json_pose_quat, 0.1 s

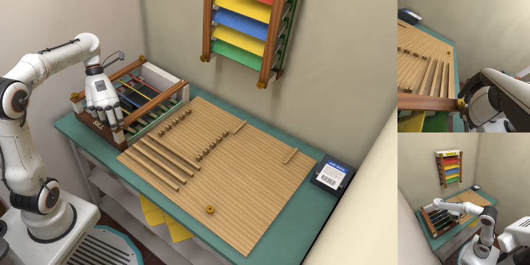R 432 -47 148, -5 -5 -100, -66 -75 7, 17, tips 12 48 175, 35 87 177, 8 86 176, -15 61 80, -31 59 72. Base. Camera -260 -710 1034, 64 28 -72, 42 -91 2
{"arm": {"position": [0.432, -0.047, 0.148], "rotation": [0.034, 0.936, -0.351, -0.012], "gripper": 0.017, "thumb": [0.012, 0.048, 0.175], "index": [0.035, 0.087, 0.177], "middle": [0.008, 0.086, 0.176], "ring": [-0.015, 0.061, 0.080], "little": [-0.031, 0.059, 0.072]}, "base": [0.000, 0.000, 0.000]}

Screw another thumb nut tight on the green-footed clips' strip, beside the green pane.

{"arm": {"position": [0.432, -0.048, 0.147], "rotation": [0.033, 0.934, -0.357, -0.013], "gripper": 0.019, "thumb": [0.013, 0.048, 0.174], "index": [0.035, 0.089, 0.177], "middle": [0.008, 0.088, 0.176], "ring": [-0.015, 0.061, 0.079], "little": [-0.030, 0.059, 0.073]}}
